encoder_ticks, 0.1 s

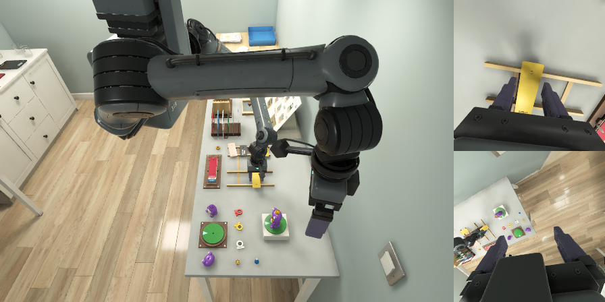R joints 142 32 -144 76 -83 45 116, 541 -374 659, 0 0 -100, 0 -100 0, 94. L joints 44 29 -96 82 -52 -35 -122, 337 145 43, 0 0 -100, -97 -26 0, 50. Torso joints 742. Base. Camera 468 -675 1109, -23 66 -72, 96 28 -5
3663,2407,415,2913,1100,2564,3371,94,2543,2376,960,2978,1451,1651,659,50,742,0,0,2048

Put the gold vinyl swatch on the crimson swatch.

3663,2407,415,2913,1100,2564,3371,94,2538,2369,956,2962,1465,1654,650,50,742,0,0,2048
